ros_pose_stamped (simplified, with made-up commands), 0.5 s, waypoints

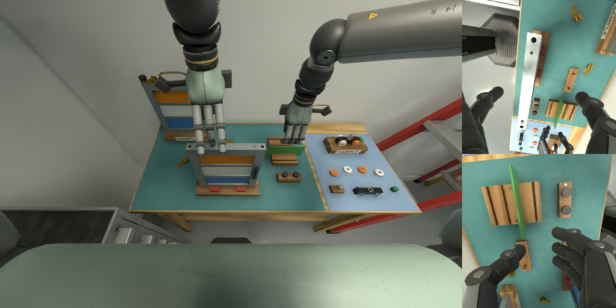R 517 -214 215, 0 0 -100, -100 1 0, 35, tips 0 -27 145, 23 26 147, 0 26 146, -23 26 146. L 420 49 362, -5 -2 -100, 99 9 -5, 102, tips 0 62 145, 23 -103 129, 0 -58 147, -23 -101 131. Base. Head 0 55. Camera 127 -2 647, 57 0 -82, 0 -100 0
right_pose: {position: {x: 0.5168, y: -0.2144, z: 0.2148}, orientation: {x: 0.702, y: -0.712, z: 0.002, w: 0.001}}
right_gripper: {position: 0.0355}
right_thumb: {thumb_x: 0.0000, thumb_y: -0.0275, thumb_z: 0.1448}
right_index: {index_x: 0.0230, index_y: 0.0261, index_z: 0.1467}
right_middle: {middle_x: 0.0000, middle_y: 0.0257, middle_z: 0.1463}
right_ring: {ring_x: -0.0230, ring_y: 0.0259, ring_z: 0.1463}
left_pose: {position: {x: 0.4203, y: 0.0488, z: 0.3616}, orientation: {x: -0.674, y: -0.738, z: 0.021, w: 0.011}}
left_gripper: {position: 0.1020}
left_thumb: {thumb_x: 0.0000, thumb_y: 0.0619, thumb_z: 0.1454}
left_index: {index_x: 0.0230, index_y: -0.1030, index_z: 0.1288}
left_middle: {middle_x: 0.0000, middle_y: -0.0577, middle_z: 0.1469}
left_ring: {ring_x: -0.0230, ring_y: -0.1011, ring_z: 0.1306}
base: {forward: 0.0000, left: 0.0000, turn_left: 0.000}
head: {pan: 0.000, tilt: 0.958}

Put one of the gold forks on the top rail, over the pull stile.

right_pose: {position: {x: 0.5900, y: -0.0896, z: 0.1657}, orientation: {x: 0.694, y: -0.720, z: 0.001, w: 0.002}}
right_gripper: {position: 0.0356}
right_thumb: {thumb_x: 0.0000, thumb_y: -0.0282, thumb_z: 0.1447}
right_index: {index_x: 0.0230, index_y: 0.0259, index_z: 0.1467}
right_middle: {middle_x: 0.0000, middle_y: 0.0258, middle_z: 0.1462}
right_ring: {ring_x: -0.0230, ring_y: 0.0260, ring_z: 0.1463}
left_pose: {position: {x: 0.4940, y: 0.1596, z: 0.3303}, orientation: {x: -0.566, y: -0.824, z: 0.013, w: 0.007}}
left_gripper: {position: 0.0703}
left_thumb: {thumb_x: 0.0000, thumb_y: 0.0489, thumb_z: 0.1451}
left_index: {index_x: 0.0230, index_y: -0.1030, index_z: 0.1291}
left_middle: {middle_x: 0.0000, middle_y: -0.0368, middle_z: 0.1468}
left_ring: {ring_x: -0.0230, ring_y: -0.1018, ring_z: 0.1303}
